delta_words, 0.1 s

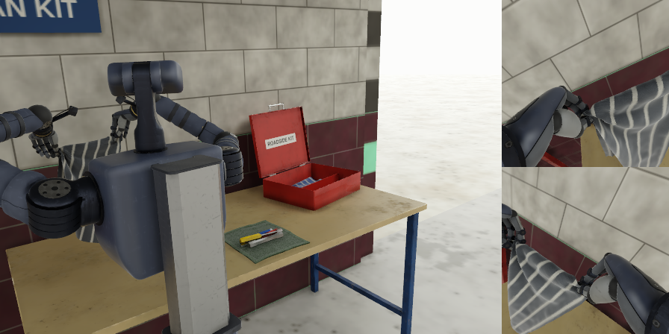R -521 257 1491, -41 91 -2, -70 -30 65, 0, tips 16 40 125, 22 48 125, 8 48 126, -13 47 121, -28 49 109. L -689 280 1371, 2 92 38, 60 30 -74, 0, tips 17 -45 122, 21 -59 126, 4 -56 124, -12 -52 122, -28 -54 109. Base. Camera 697, -1 25 97, 100 4 0

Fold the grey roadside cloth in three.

R right 0t503533483i498483492m498491495l500500500 L right 0t502478489i499518493m500507497 B500500500
